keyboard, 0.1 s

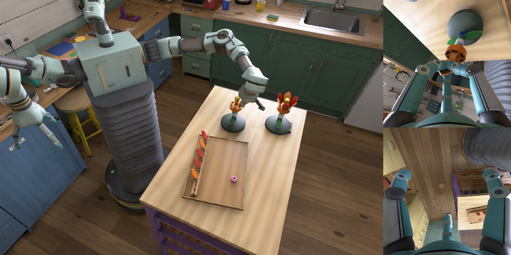R -526 644 563, 0 100 0, 87 0 49, 142, tips 0 -82 147, 71 41 147, -71 41 147. L 261 776 921, 1 84 55, -41 50 -76, 1, tips 0 7 145, 6 -3 146, -10 -6 146. Base. Camera 991, 0 73 69, 100 0 0

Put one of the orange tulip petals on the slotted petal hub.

L> f3 z4
